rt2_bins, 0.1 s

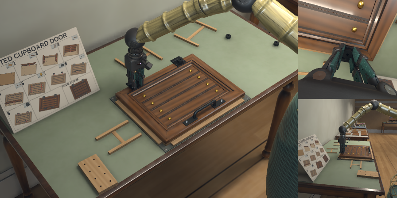R 867 128 65, 0 1 -100, 6 100 1, 24. Base. Camera -282 962 1361, 56 -44 -70, -61 -79 1

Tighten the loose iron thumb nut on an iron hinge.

0 128 128 128 128 128 86 220 128 128 128
